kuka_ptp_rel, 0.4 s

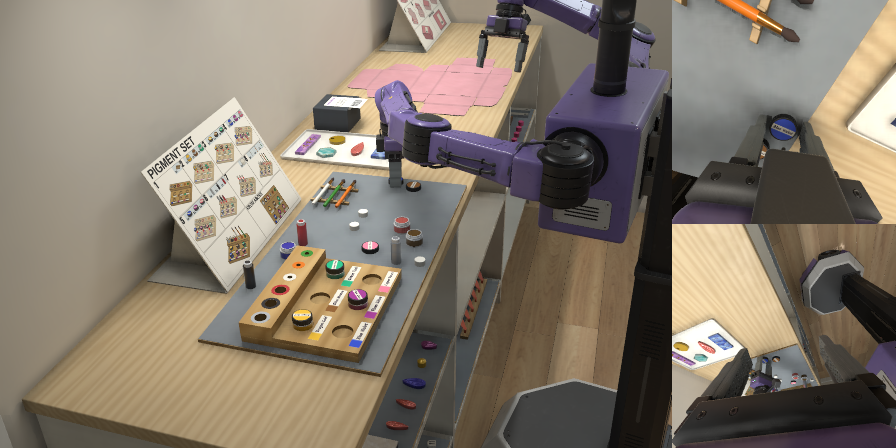R joints 138 89 68 105 71 134 69, 401 -393 236, 2 39 -92, -100 6 0, 94. L joints 92 -5 80 54 -52 -100 113, 556 -76 24, 0 0 -100, 41 -91 0, 49. Torso joints 669. Base. Camera -207 1497 885, 45 -75 -49, -87 -49 -6

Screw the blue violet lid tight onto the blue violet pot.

L: PTP_REL {A1 0.24, A2 -0.25, A3 -0.20, A4 -0.34, A5 0.44, A6 -0.11, A7 0.87}
L: GRIP(0.4)
